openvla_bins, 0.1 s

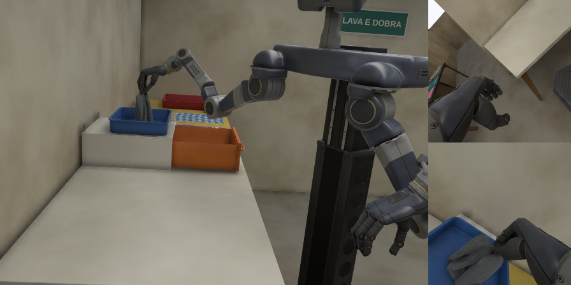R -314 -230 1764, -40 89 23, -92 -38 -13, 0, tips 14 40 125, 20 52 126, 3 50 126, -13 47 122, -27 49 109. L 340 216 823, -7 96 27, 99 10 -11, 46, tips 15 -16 124, 21 -77 125, 4 -77 125, -12 -78 121, -28 -80 109. Base. Camera 1374, 7 -96 -27

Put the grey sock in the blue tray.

123 141 131 128 129 123 0 128 128 128 128 128 128 128 128 128 128 128 128 128 128 128 128 128 128 128 128 128 123 128 128 128 128 128 128 128 128 128 128 128 128 128 128 128 128 128 128
